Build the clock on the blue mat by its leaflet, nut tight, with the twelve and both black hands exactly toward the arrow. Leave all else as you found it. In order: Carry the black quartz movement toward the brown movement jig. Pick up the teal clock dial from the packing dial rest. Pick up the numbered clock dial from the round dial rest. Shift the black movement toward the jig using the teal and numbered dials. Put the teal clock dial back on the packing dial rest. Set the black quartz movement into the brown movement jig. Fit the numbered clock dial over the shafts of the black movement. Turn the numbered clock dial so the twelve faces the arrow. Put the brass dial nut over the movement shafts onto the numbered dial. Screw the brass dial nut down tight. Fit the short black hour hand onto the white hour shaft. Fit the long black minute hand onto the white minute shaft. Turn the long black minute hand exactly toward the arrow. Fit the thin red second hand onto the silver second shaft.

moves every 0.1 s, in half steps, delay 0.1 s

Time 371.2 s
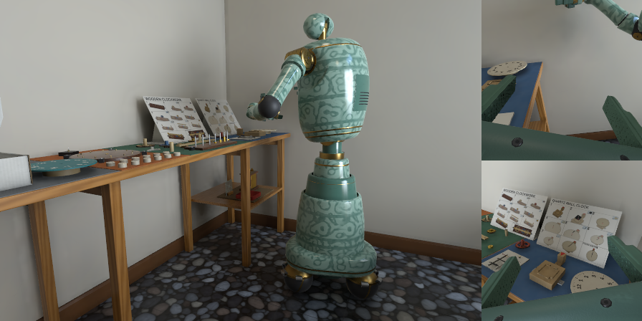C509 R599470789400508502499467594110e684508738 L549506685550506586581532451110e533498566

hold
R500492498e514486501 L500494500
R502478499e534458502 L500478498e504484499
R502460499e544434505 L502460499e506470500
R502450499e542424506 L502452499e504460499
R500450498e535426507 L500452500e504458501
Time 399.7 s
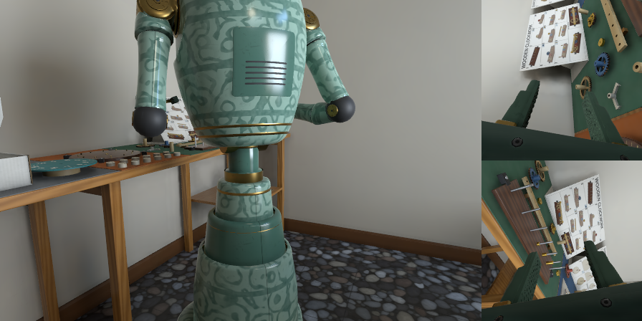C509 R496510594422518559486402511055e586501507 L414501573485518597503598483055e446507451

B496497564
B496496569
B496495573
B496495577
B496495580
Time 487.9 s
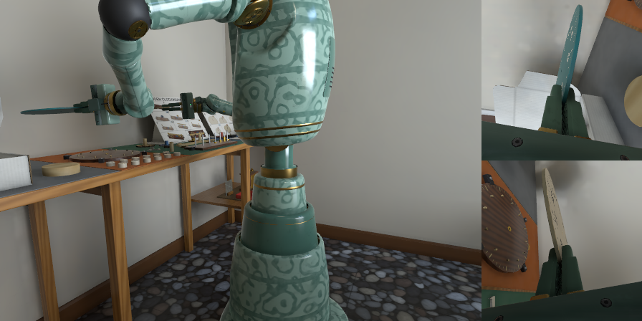C509 R419498574406507465494400497003e543507591 L382497476405507531507600498003e452456399

hold
hold
hold
hold
L501516496500502500500
L500538492499502498500
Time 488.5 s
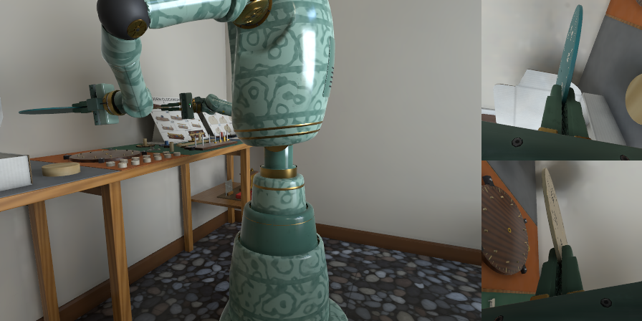C509 R419498575407507465494400497003e542507591 L382498476405507532507600498003e452456399

L500560485497504495500
L498572483498504493500
L500576484498506493500
L500572484498506493500
L500566484500504494500
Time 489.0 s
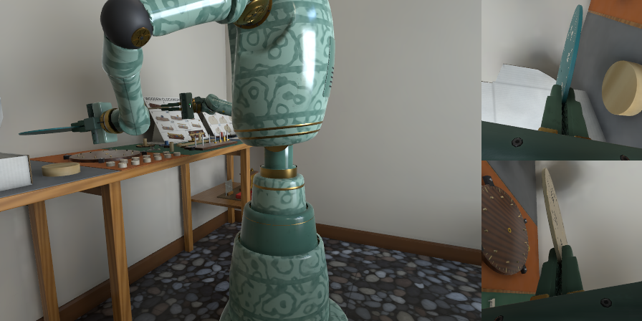C509 R419498575407507465494400497003e543507591 L382515472407512535511599495003e452462401

L499558487499502496500
L498550491499502496500
L501542494499504496500e494512515
L501534496499502498500
L500526498
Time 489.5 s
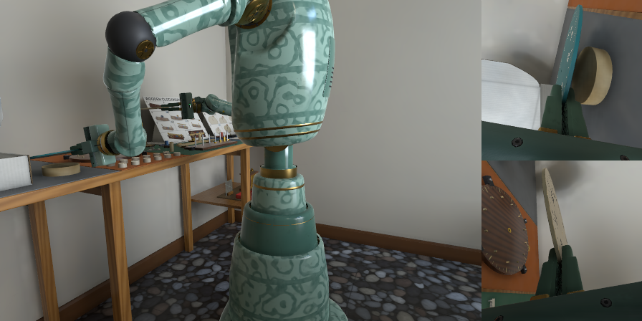C509 R419498575407507465494400497003e543507591 L381530470409517538516599494003e452467405

L502520500
L502512500
L500506500
L500502500500500500512
hold
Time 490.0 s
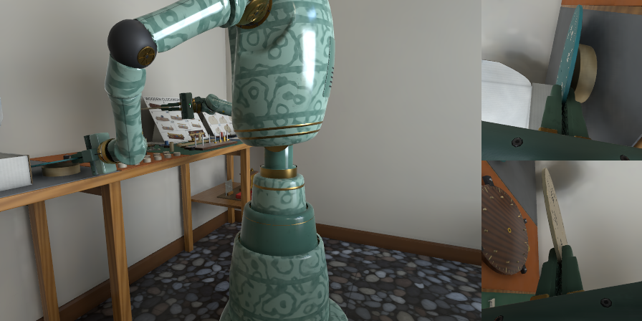C509 R419498575407507465494400497003e543507591 L381534470409517538516599494004e452469407

hold
hold
L500500498500500500518
hold
L502502500500500500513
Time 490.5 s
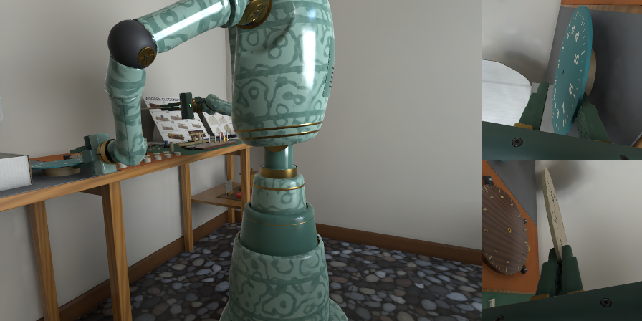C509 R419498575407507465494400497003e542507591 L381534470409517538516599493046e452469407

L502504500
L500504500500500500508
hold
L505498497
L530498487
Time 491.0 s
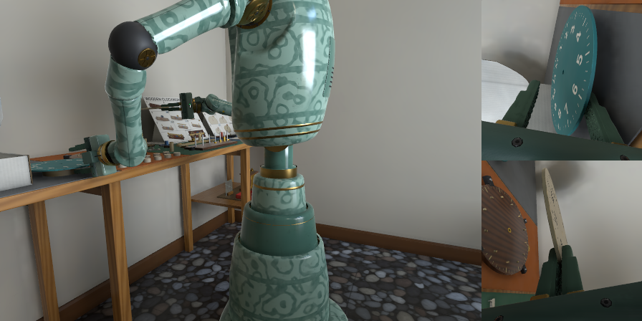C509 R419498575407507465494400497003e543507591 L381535470409517538516598494054e452469407

L558496475
L577484466
L575470463504496499500
L549464469512486493500
L519464480519478488500
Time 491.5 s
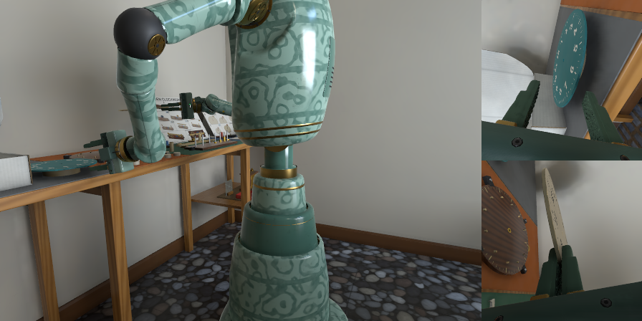C509 R419498574407507465494400497003e542507591 L398529461407519533520598500054e460465396

L503464486522474487500
L497464489522472487500
L492464490522472485500
L490466491524474485500e497488497
L489466493524474487500e494488500
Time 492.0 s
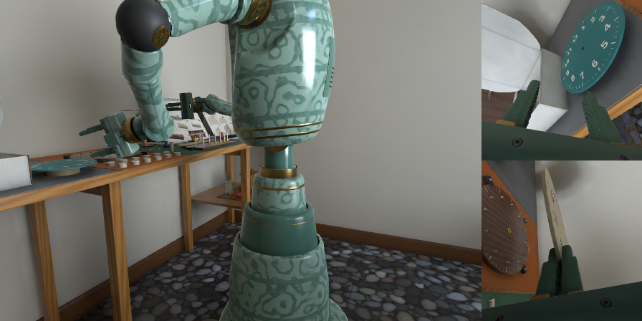C509 R419498575406507465494400497003e542507591 L397521458405526516530592525054e462462393

L489464495522472487500
L489466493522472485500
L489466493522472485500
L489466493522472487500
L489466493522474487500
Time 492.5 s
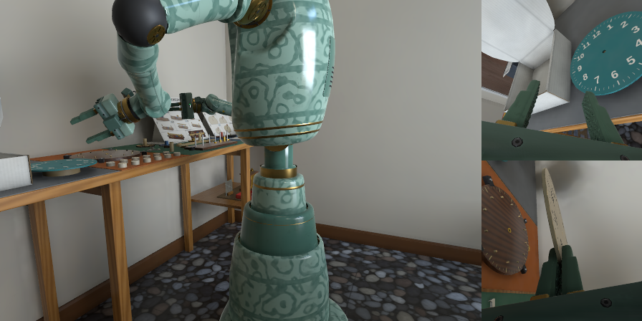C509 R419498575407507465494400497003e543506591 L394511456407538498531580551054e460460393

L491466494522474485500
L491466494522472485517
L491468496522472485500
L491468496522472485500
R499498496 L491466496522472485500
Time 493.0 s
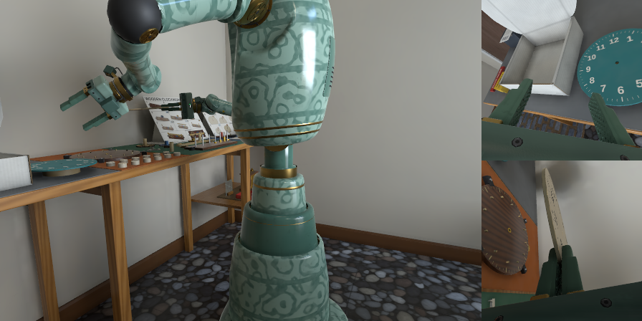C509 R419498575407507465494400497003e543506591 L391503455416552485526562574071e457458395

R498498493 L492466498522474487500
R494498490 L491470504522474487500
R495500488 L491474512522472485500
R493500486 L495488521522472485500
R491498485 L499502531522472485500
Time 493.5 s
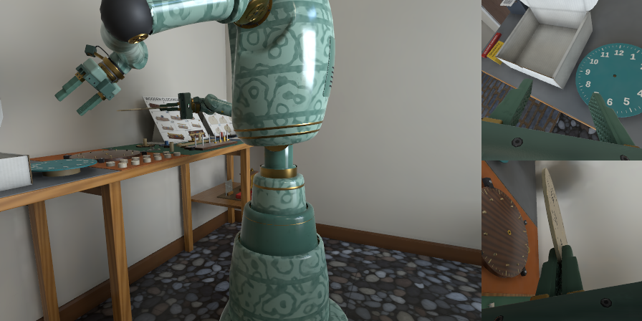C509 R418498572406507465494400497003e541507588 L389496457429567478512542590071e452458400

R492496484 L502516532522472485500
R494498484 L507522531522474485500
R493498486 L509526529522474485500
R495498488 L509528529522474487500
R494498490 L509528529522474487500
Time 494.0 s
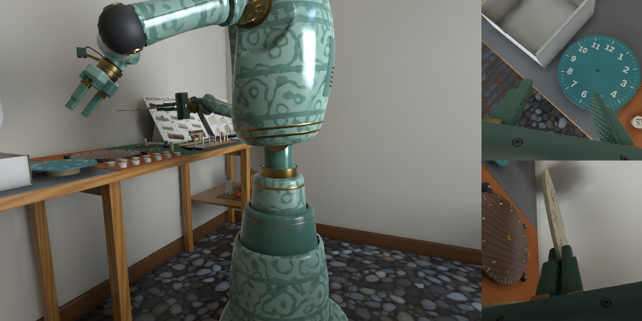C509 R415498568407507465494400497003e539508585 L390503466446581478491520598071e447462410

R496498491 L509528529522472485500
R496498491 L509528529524472485500e488506522
R498498493 L509528529524474485500
R497498495 L507526529522476487500
R499498496 L508522525517478488500
